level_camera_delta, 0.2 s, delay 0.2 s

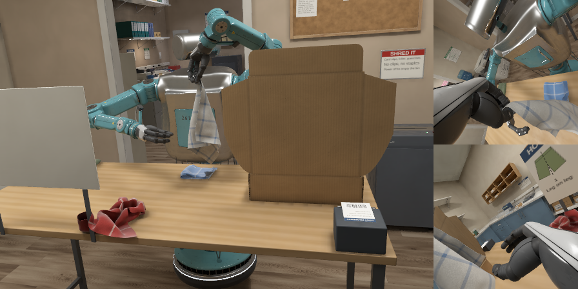R -204 322 1327, 98 19 -10, -10 -1 -100, 37, tips 16 21 124, 21 72 125, 4 74 125. L -82 123 1338, -23 96 -16, 57 0 -82, 0, tips 14 -43 122, 21 -54 124, 4 -54 124. Base. Camera 536, -2 27 96, 100 7 0

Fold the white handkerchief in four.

R501494469500476502499t500499500i500500500m500499500 L500500500t502496499i499504499m500500500
